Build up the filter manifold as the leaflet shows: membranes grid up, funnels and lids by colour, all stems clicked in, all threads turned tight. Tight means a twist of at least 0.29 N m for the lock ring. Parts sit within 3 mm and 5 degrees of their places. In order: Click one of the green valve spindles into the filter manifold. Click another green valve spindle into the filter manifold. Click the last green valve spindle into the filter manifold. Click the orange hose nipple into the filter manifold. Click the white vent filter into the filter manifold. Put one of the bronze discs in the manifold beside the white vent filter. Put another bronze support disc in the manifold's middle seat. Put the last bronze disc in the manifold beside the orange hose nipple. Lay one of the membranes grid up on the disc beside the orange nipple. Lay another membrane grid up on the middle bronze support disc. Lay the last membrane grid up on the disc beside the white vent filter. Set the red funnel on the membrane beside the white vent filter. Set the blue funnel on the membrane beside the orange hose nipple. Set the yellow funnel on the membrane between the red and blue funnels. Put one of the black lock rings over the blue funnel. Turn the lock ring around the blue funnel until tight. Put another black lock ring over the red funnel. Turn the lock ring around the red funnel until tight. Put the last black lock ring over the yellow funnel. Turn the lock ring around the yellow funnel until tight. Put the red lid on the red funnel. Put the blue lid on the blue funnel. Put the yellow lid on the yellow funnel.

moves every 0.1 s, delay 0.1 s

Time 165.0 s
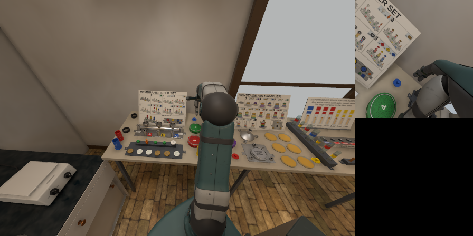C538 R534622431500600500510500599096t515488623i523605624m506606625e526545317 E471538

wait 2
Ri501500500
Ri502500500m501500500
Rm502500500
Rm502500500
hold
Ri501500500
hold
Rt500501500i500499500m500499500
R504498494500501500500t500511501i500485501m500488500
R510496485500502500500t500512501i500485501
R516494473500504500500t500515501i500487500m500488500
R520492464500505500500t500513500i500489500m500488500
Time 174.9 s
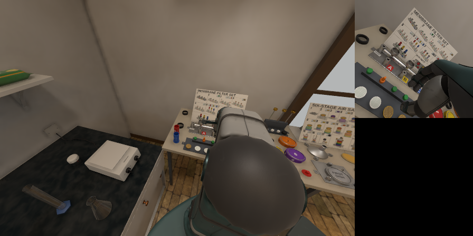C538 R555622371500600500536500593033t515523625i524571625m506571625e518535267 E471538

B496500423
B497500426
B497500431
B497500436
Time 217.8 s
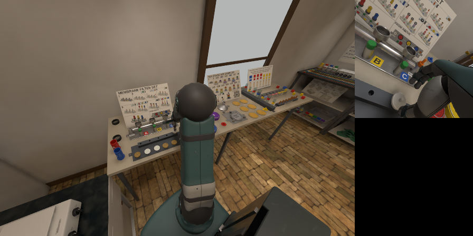C541 R494654404500600500488500599050t515514624i524579625m506579625e509540312 E462541

R500501499500499500500
hold
hold
R500510501t500502500
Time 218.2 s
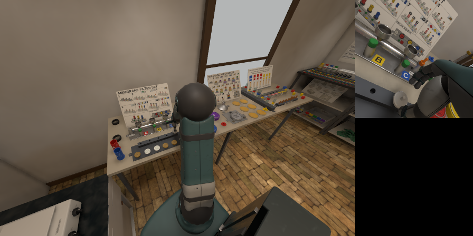C541 R494654404500600500487500599050t515514624i524579625m506579625e509540313 E462541

R500521501500500500500t500507500i499497500m500497500
R500524500t500502500i499500500m500499500
R500520500t500507499i499496500m500497499
R500512500t500498500i500499500m500499500
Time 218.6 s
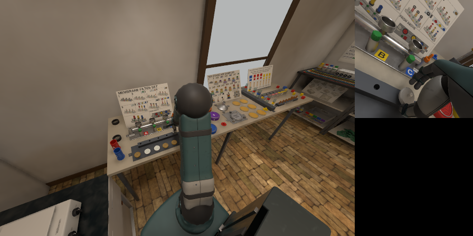C541 R494662404500600500487500599044t515518624i523578625m506578625e509543318 E462541

Rt500498500
hold
Rt500504500i500495500m500495500
hold
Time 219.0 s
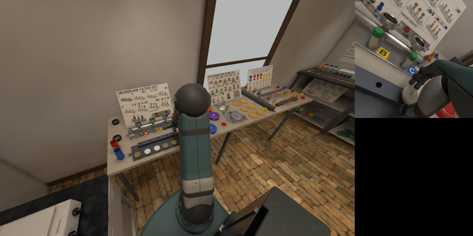C541 R493664404500600500487500599044t515517624i524577625m506576625e508544320 E462541

Ri500495500m500495500
Rt500504500i500495500m500495500
Rt500504500i500495500m500495500
Rt500499500i500495500m501500500
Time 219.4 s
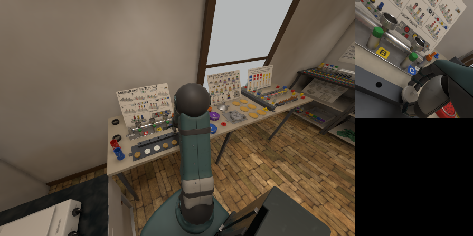C541 R493664404500600500487500599034t515522624i524570625m506570625e508544320 E462541

Rt500504499i500499499m500499499
Rt501511498i500497499m500496499
Rt501516497i499495499m499493498
Rt501512498i499495499m500494499
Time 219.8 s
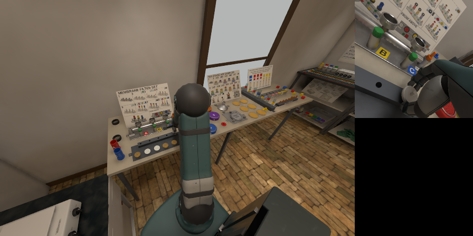C541 R493664404500600500487500599032t515523624i524570625m506570625e508544320 E462541

Rt501512498i499493499m500493498
hold
Rt501513497
Ri499493498
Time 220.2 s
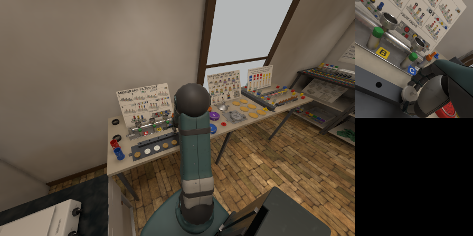C541 R493664404500600500487500599031t515523624i524569626m506570625e508544320 E462541

Rt501514497m500493498
R500498500
R500488500m500492497
R498475500t501515496i499492498
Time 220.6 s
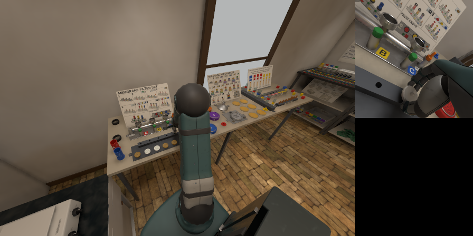C541 R494663404500600500487500599031t516523624i524569625m507570625e508544320 E462541

R491463500500498500500
R482458501500496500500t501516496
R469464502499493500500
R458474503499491500500
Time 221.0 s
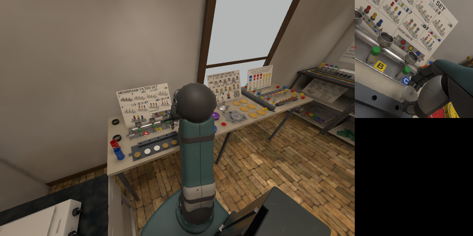C541 R488648405500600501483499599031t516523624i524569625m507569625e509540311 E462541

R451481503500490500500t501517496
R448483502500490500500
R447484502500490500500
R447486503500490501500
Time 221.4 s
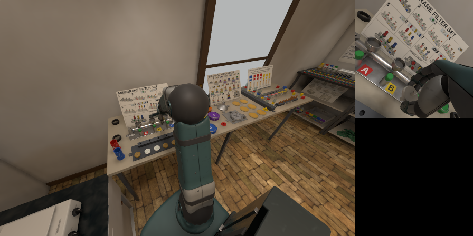C541 R468639406500600500468500595031t516523624i524569625m507569625e505539309 E462541

R447487503500491501500
R446488502500491501500
R446491502500491500500
R445495502500491500500
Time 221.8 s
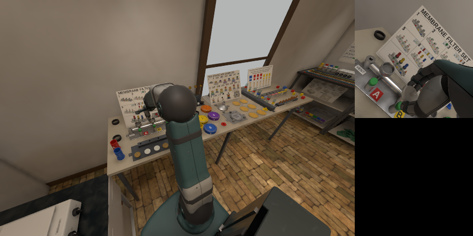C541 R446634408500600500455501589031t516523624i524569625m507569625e498542312 E462541

R445498502500492501500
R446501502501492501500
R447506502501492501500
R450514501500493501500
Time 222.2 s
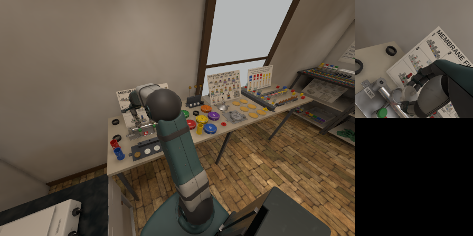C541 R423633409501600500444500583031t516523624i524569625m507569625e489547318 E462541

R460528501500495501500
R473538501500497501500
R485538500
R493530499501499501500
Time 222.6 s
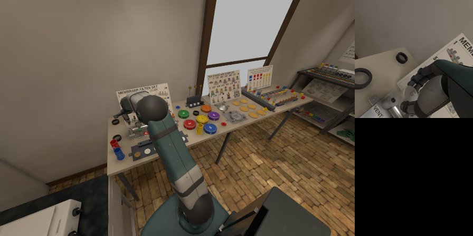C541 R408646410501600499439501579031t516523624i524569625m507569625e479556325 E462541

R498517499
hold
hold
hold
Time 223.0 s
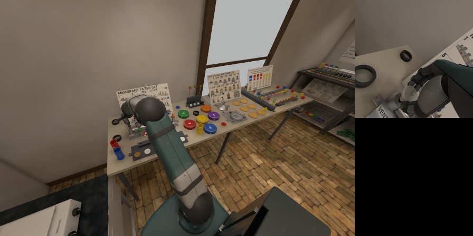C541 R407652410500600500439500579031t516523624i524569625m507569625e476559327 E462541

R500501501
R500503502
R501505502
R501505501
R500505500
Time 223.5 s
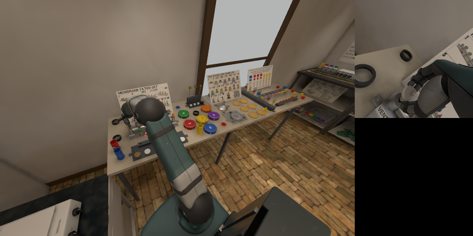C541 R407653410500600500439500579031t516523624i524569625m507569625e476560328 E462541

R500506500
hold
R500504500
hold
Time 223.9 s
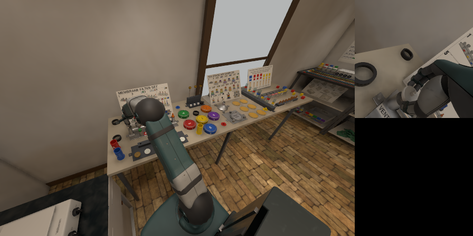C541 R407655410500600500439500579030t516523624i524569625m507569625e476560329 E462541

hold
R500502500t502522494i499490498m499490497
R500505500t504536487i498483495m499483494
R500507500t505544479i497478492m499478490
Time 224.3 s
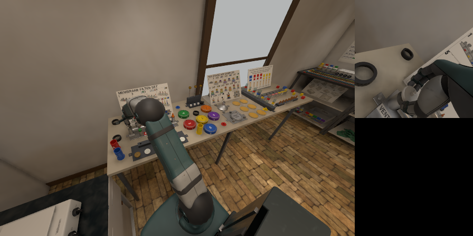C541 R407656410500600500439500579030t516523624i524569625m507569625e476560329 E462541

R500507500t505544479i497477492
R500507500500500500500t505545479i496476492m499477490
R500509500
R499513500t505545478
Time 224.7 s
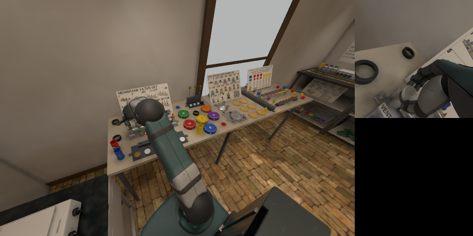C541 R407658411500600500439500579029t516525624i525568625m507569625e475561330 E462541

R500516500
R500516501
hold
R500515500
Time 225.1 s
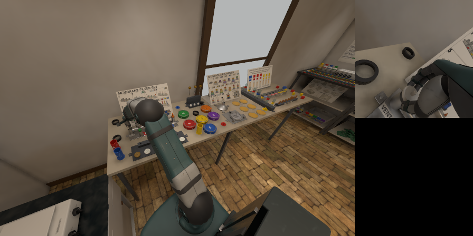C541 R407659411499600501439499579029t515524624i524567625m507568624e474562331 E462541

hold
R500513500
R500506500
R500499500t504536486i498483494m499483493
R500498500t501513497i499494498m500494498
R500498500t500499500i500501500m500501500
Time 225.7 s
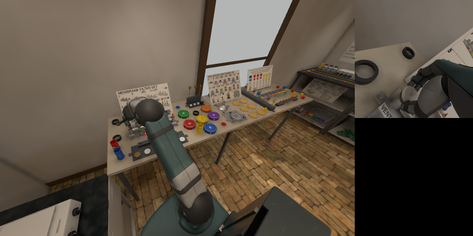C541 R407658410500600500439500579029t515524624i524567625m507568625e475561329 E462541

Rt500497500i500503500m500503500
Rt500496500i500505500m500504500
Rt500491499i500511500m500511500
Rt500493499i500508500
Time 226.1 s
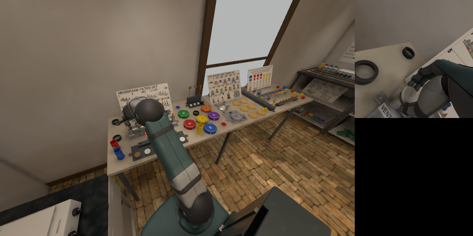C541 R407658410500600500439500579036t515520624i524571625m507571625e475561329 E462541

Rt500497500i500504500m500504500
R501498500
R501488500
R501476500t500499500i500502500m500501500
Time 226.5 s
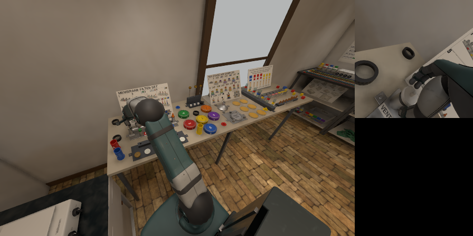C541 R407657410500600500439500579049t515514624i524578625m507579625e475561329 E462541

R502464496
R505459490
R511468476500499500500
R518482463500498500500
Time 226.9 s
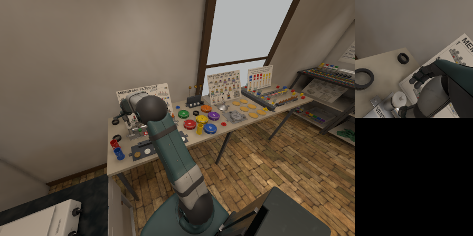C541 R409643408500600500439500579051t515514624i524580625m507579625e479555324 E462541

R522493456
R523498454499498499500
R522500454499497499500
R522501454499497499500
